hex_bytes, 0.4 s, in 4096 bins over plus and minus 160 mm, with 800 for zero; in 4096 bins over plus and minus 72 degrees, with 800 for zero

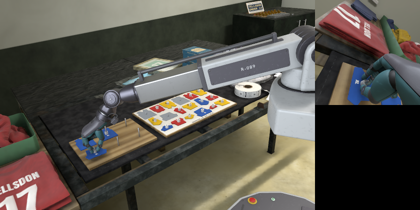R -305 617 898, 0 100 0, -97 0 -24, 7, tips 15 37 122, 24 61 122, 6 58 123, -8 30 72, -17 30 63. Base. Camera 662, -4 44 90, 100 8 0

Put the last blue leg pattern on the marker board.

7C67985DA800800800FFF7FE81A7FE8008008007F77F38018027F47D88028017DC800800800
